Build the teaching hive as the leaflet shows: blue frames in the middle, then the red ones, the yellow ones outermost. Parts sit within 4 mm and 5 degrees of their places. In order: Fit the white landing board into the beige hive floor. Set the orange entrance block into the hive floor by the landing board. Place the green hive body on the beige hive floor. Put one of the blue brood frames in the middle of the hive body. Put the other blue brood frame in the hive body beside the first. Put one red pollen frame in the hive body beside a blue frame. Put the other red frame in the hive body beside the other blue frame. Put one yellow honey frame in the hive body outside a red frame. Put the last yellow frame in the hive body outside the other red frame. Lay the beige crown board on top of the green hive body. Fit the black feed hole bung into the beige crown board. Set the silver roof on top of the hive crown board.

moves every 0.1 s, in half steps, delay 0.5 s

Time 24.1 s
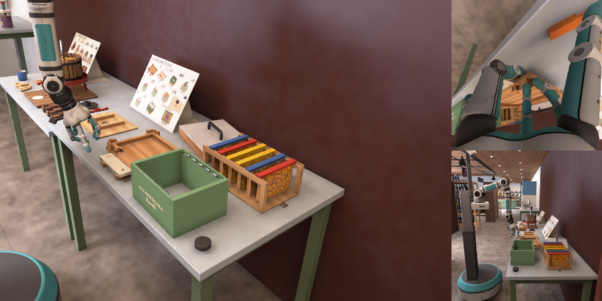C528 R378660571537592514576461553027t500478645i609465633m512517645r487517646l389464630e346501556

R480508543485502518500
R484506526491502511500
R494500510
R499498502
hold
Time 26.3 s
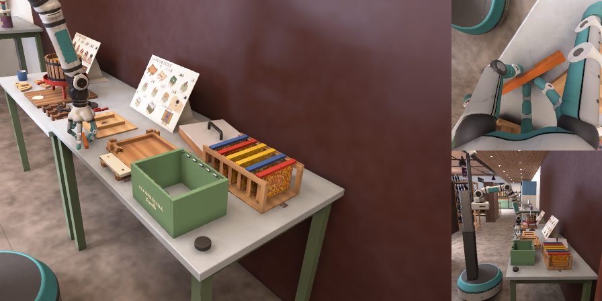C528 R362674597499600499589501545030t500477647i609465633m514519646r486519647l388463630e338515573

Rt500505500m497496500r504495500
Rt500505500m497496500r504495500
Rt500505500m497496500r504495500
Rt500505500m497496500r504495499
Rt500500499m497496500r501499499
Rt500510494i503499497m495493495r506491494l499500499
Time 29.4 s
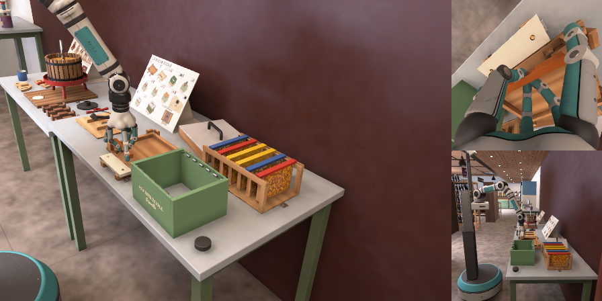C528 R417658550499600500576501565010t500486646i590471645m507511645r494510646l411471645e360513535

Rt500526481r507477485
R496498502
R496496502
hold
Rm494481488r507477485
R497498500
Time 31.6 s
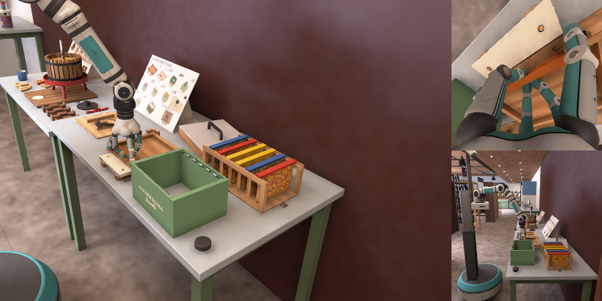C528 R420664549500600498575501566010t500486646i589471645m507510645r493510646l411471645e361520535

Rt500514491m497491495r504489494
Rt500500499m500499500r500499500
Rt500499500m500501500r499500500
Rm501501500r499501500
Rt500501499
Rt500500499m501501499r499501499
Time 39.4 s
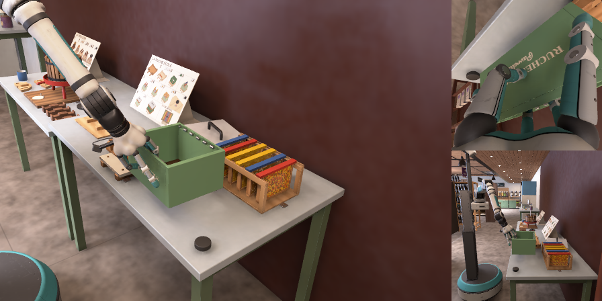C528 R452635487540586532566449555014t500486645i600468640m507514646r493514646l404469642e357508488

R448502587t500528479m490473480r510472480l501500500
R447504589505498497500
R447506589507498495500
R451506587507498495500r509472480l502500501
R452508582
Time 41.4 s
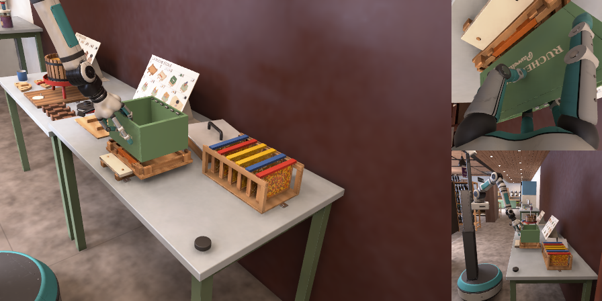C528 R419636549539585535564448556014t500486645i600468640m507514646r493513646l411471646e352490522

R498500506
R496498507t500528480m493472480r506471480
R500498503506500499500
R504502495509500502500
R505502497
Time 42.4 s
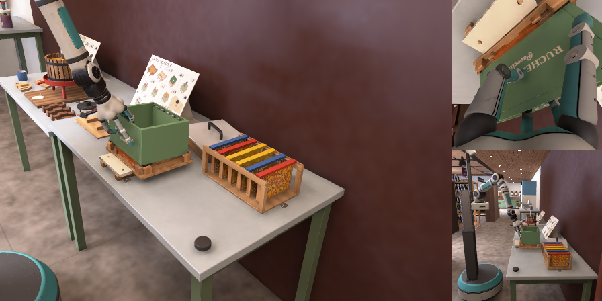C528 R420640550536588530566453559014t500486645i600468640m508514646r493513646l411471646e354493525

R497504497
hold
hold
R498504499499500502500t500515491m495485491r504485491
Rt500499500m500499500r500499500
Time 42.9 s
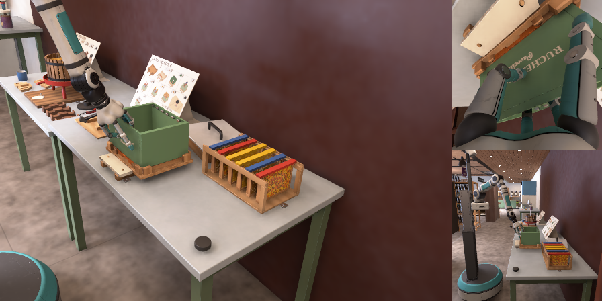C528 R419643550537587533565451558014t500486645i600468640m508513646r492513646l411471646e355495524

Rm501500500r499500500
Rm501500500r499500500
Rt500499500m501500499r499500499
Rm501500499r499500499
R497502500t500495500i501500499m503503499r496503499l498500499
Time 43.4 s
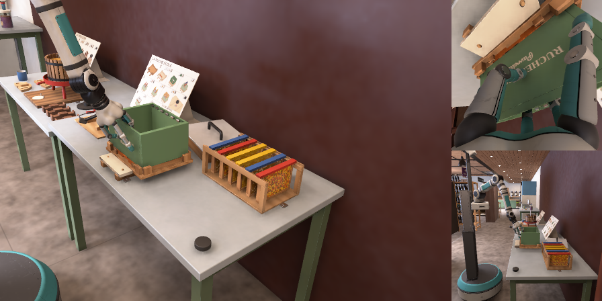C528 R419643549537587532565451558014t500486645i600468640m507513646r493513646l411471646e355496524

Rt500490500i507498495m507507500r492508500l488496493
Rt500484500m510510500r489511500l482494489
Rt500489501i509497493m508508501r493508501l482494488
Rt500495501i507498494m504504501
Ri506498495r499501501l494498495
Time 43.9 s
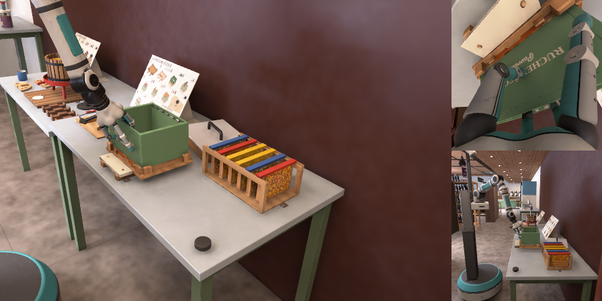C528 R419644549538587533565450558019t500483645i600468640m508516646r492515646l411471646e355496523

R498486499t500501500i504498496
R498466499t500501500l496499497
R498442499i502499498l496499496
R497424500
R496418502506504502500t500503500m498497500r502497500
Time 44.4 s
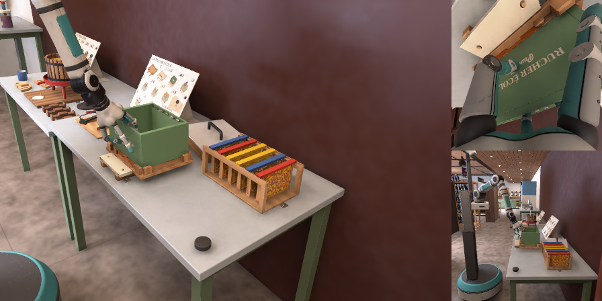C528 R419644550538587533565450558046t500468646i609465633m518525646r482525646l393465634e356496524

R495422509512512507500t500504500m497496500r503495500
R492436516517520511500t500504500r503495500
R484448526517522514500t500504500m497496500r504495500
R480464527513520516500t500501500m500499500r501499499l497499497
R482482524507516514500t500505498i499501501m498496498r503496498l498499498
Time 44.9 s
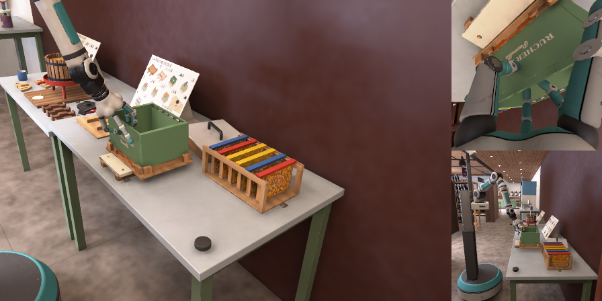C528 R420633549538587533564450558045t500469646i613463629m518525646r482525647l390464632e351487523

R487494515504510508500t500502500i500501500m499498500r501499500l497499497
R492498506502504504500t500502499m498498499r502498499
R497498500t500504498i497501503m497496498r503496498l500500499
Rt500499500i501499499m500501500r500501500l497499497
Rt500502500i499500501m499499500r501498500l498499498
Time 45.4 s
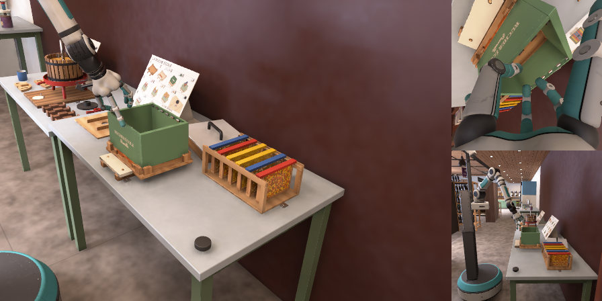C528 R417617555535586538578451539034t500475646i613463629m515520647r486520647l390464632e342476523

R497498497t500505499i497500502m498497499r502496499l499500499 B501498499
Rt500508497i494502506m496494497r504494497l503501503 B504492497
Rt500497501i502499498m501502501r499502501l496499496 B508484494
Rt500494503i504499497r497505502l496499497 B512475490
Ri506498495l495498495 B516467487
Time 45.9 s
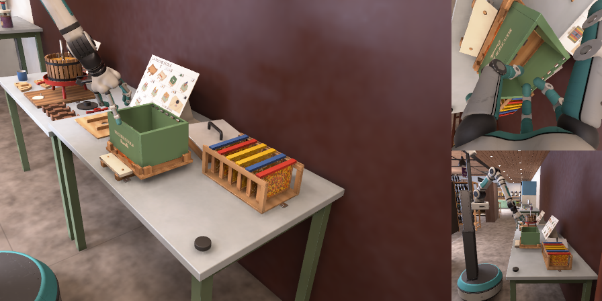C528 R415617557533587537582454535025t500479644i612464630m512517645r488516645l392465633e341476524

Rl497499497 B520460485
B522454482
B524449479
B527445478
B528442477
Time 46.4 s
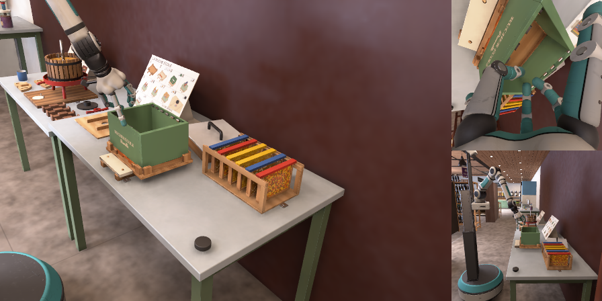C528 R423616553534587537582454534024t500479645i610464632m512516645r489516645l390464632e349476522

B529439476
B529439476
B529440476
B528441477
B527444478
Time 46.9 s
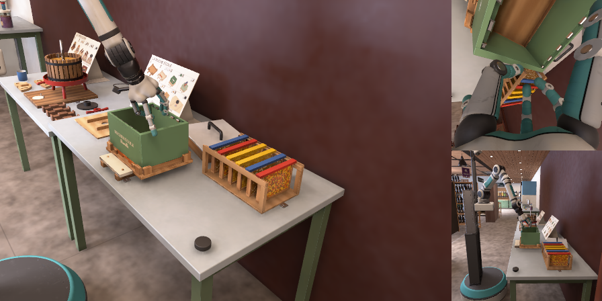C528 R455616537536587534584454528030t500477647i613463629m513519646r487518646l388463629e379476511

B525449479
B522454481
B519460484
B516467487
B513475490
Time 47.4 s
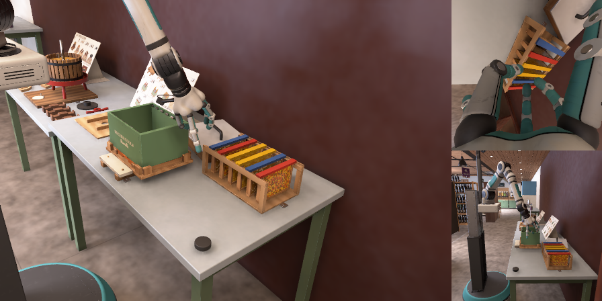C528 R495617514539587531587454520030t500477647i613463629m513519646r487518646l388463629e416476495

B509483493
B504491497
hold
hold
hold
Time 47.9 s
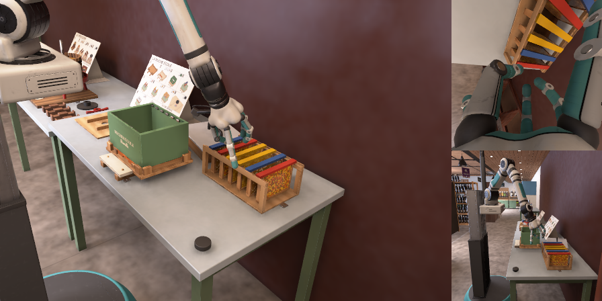C528 R522617494541587528588454514030t500477647i613463629m513519646r487518646l388463629e441476481

hold
hold
hold
hold
R497498501
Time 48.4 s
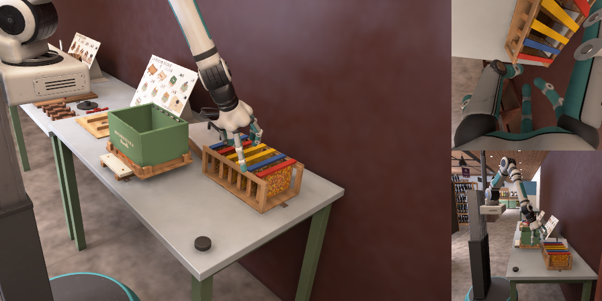C528 R526616490541587528588454513030t500477647i613463629m513519646r487518646l388463629e446475478

R496500509503504503500
R493506521507510510500
R491512533509516515500
R491518544509520518500
R490520550507522519500
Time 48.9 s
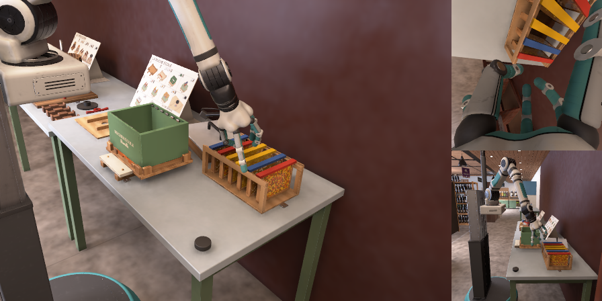C528 R527617490541587528588454513030t500477647i613463629m513519646r487518646l388463629e447476478

R490522555503522517500
R490520555500522513500
R489520557497522512500
R488520559495524506500
R490522559495524502500
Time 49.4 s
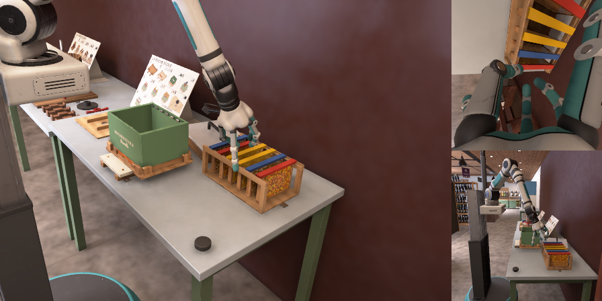C528 R525620499534590528594465498030t500477647i613463629m513519646r487518646l388463629e448478481

R488522559497524501500
R489520557500524500500
R488520554504526502500
R489520552507526508500
R490518550510526511500
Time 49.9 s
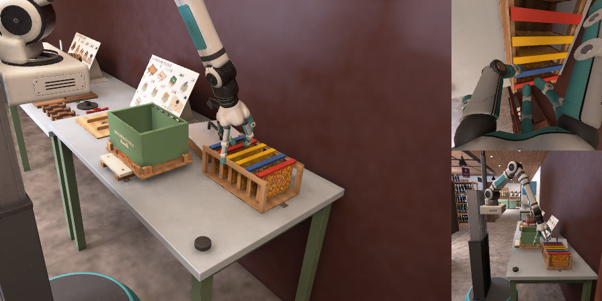C528 R523627514530593519594474478030t500477647i613463629m513519646r487518646l388463629e451481493

R490516550510526516500
R491514553509526519500
R492514551505526522500
R492512551502526525500
R493510549495524526500
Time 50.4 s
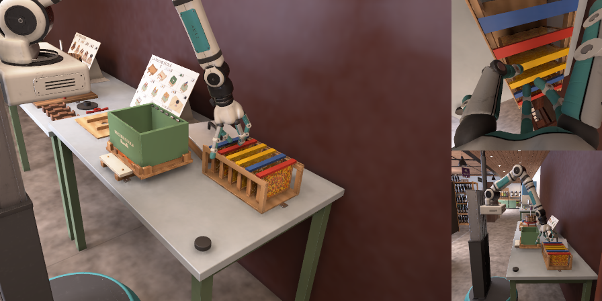C528 R520633530530594515587479456030t500477647i613463629m513519646r487518646l388463629e452486504

R493510548489522524500
R493508543486520520500
R495506531486516516500
R496502518489510510500
R497500507
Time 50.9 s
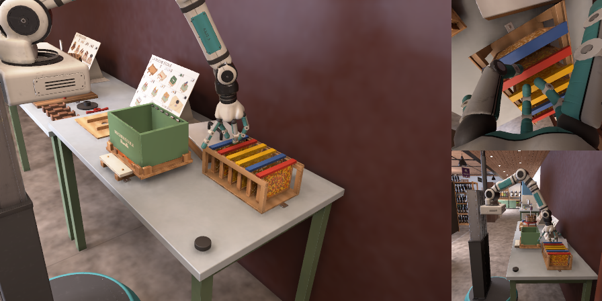C528 R518638544514598513576498435030t500477647i613463629m513519646r487519646l387463629e453493512

hold
R498498499500500500500
R498498499
hold
hold
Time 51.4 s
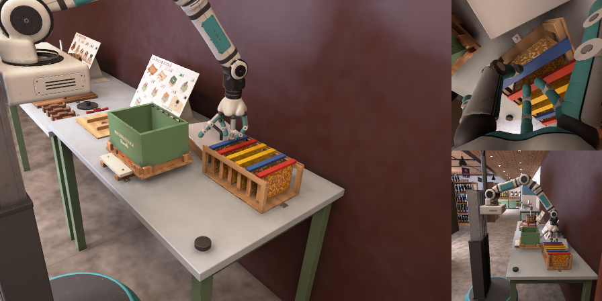C528 R516640553500600500566500425030t500477647i613463629m513519646r487519646l387463629e454502521

hold
R500498496
hold
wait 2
R499514497
R501528498
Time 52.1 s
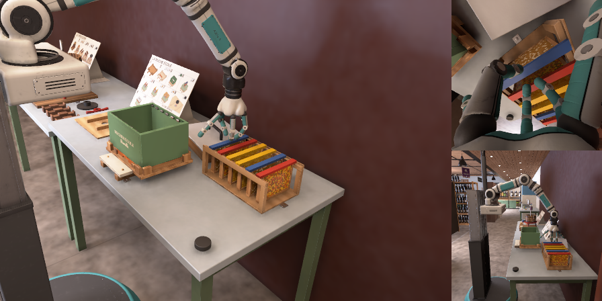C528 R516640553500600500566500425030t500477647i613463629m513519646r487519646l387463629e454502521

R501528498
R498520499
R498512499
hold
hold
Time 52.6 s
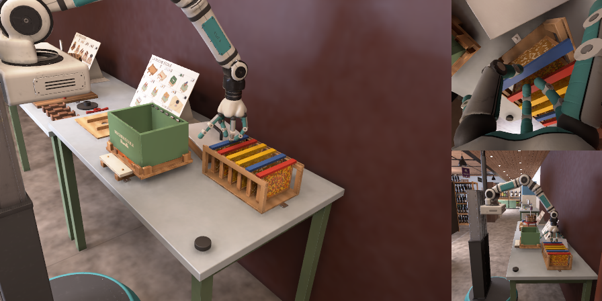C528 R516642553500600500566500425030t500477647i613463629m513519646r487519646l387463629e455503521

Rt500502500m500499501r500499501
Rt500505500m498497501r502496501
Rt500505500m498496500r503496500
Rt500505500m497495500r504495500
Rt500500499m497495499r504495499
Rm497496500r502497500
